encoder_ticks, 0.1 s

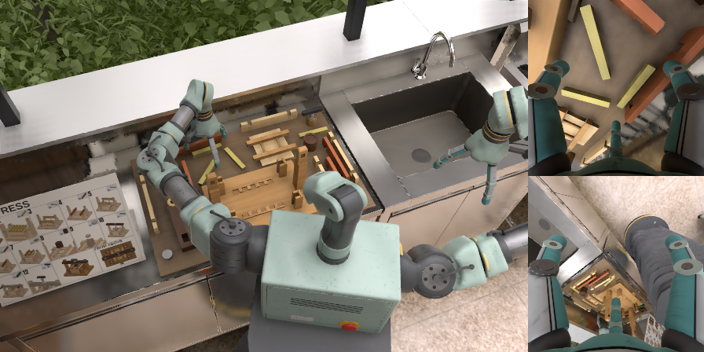R joints 130 67 -91 119 -116 146 40, 331 -338 376, 0 0 -100, -77 64 0, 142, tips 0 -82 147, 71 41 147, -71 41 147. L joints 68 48 -64 70 -143 120 69, 545 401 72, -9 -5 -99, -3 100 -5, 141, tips 0 79 146, 68 -39 147, -68 -39 147. Torso joints 401. Base. Camera -426 81 1352, 57 8 -82, 14 -99 0
3522,2807,1010,3404,727,3706,2507,142,0,-82,147,71,41,147,-71,41,147,2826,2598,1315,2845,422,3414,2834,141,0,79,146,68,-39,147,-68,-39,147,401,0,0,2048

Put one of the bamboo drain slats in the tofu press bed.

3522,2807,1010,3404,727,3706,2507,142,0,-82,147,71,41,147,-71,41,147,2789,2593,1332,2833,426,3375,2847,136,0,74,146,64,-37,147,-64,-37,147,401,0,0,2048
